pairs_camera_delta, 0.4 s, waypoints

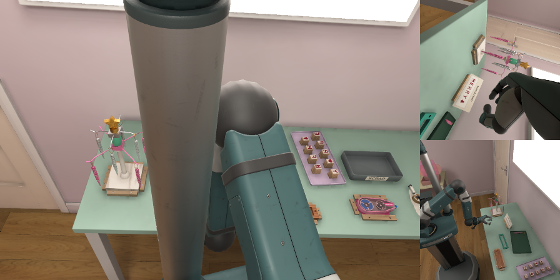R -26 124 884, 30 -27 91, -90 -39 19, 6, tips 18 32 107, 18 63 108, 7 43 74. Base. Camera 872, 6 -69 -72

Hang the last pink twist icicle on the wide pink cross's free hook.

position x=+0 y=+0 z=+0 grip=+1 thumb thumb_x=+0 thumb_y=+0 thumb_z=+0 index index_x=+0 index_y=+0 index_z=+0 middle middle_x=+0 middle_y=+0 middle_z=+0 | base forward=+116 left=+6 turn_left=+6.3
